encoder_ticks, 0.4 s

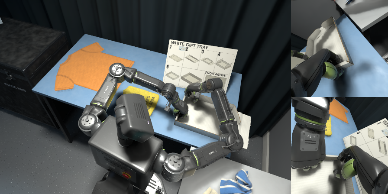R joints 83 40 -61 88 96 -81 -20, 522 -136 887, -2 -2 -100, 38 92 -3, 38, tips 15 20 124, 21 73 125, 4 73 125, -13 74 122, -28 75 109. L joints 103 10 -97 97 -85 55 -168, 403 -111 822, -2 13 -99, -25 96 13, 5, tips 16 -36 123, 24 -53 124, 4 -57 124, -12 -59 120, -27 -59 108. Torso joints 233. Base. Camera -324 -269 1892, 56 29 -78, 48 -88 1
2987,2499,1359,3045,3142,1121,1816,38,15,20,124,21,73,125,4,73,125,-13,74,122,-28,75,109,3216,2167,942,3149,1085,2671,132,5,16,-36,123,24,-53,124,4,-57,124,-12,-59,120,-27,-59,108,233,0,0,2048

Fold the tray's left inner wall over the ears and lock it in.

2987,2493,1358,3041,3138,1124,1819,38,15,20,124,21,73,125,4,73,125,-13,74,122,-28,75,109,3213,2166,936,3154,1079,2668,140,0,22,-64,111,20,-39,117,4,-55,123,-12,-58,120,-28,-56,107,233,0,0,2048
